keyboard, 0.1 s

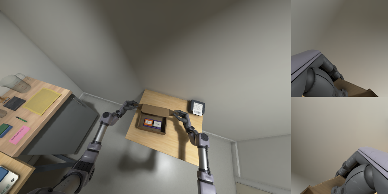R 224 697 264, -88 0 47, 47 0 88, 3, tips 15 37 124, 21 55 125, 5 53 125, -11 54 122, -30 55 110. L -71 697 330, 100 0 5, 5 0 -100, 3, tips 15 -36 125, 21 -54 126, 5 -54 125, -11 -54 122, -30 -56 109. Base. Head 12 60. Camera 875, 0 87 50, 100 0 0

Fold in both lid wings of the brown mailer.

R> x3 thumb 0 4 -2 index 0 2 -1 middle 0 2 -1 ring 0 -3 0 little 0 -2 -1 L> x3 index 0 -1 -1 middle 0 -2 0 little 0 2 0
